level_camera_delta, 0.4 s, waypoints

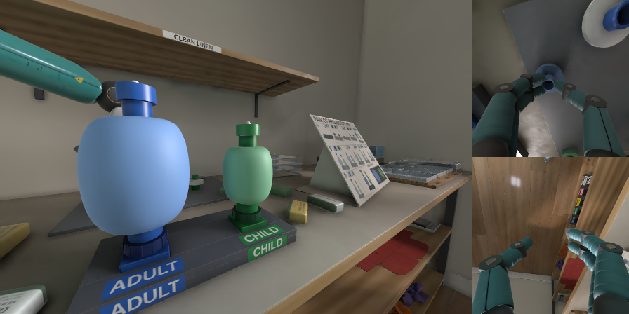R 413 56 148, 0 100 0, -67 0 75, 56, tips 0 -37 146, 12 36 147, -12 36 147. L -273 140 369, 0 100 0, -23 0 97, 13, tips 0 15 144, 12 -16 146, -12 -15 146. Base. Camera 183, 0 11 99, 100 0 0

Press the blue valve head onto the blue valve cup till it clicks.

R500500500500499500501t500500500i500500500m500500500 L506438473501500500487t500487495i500511496m500510496 B500500500
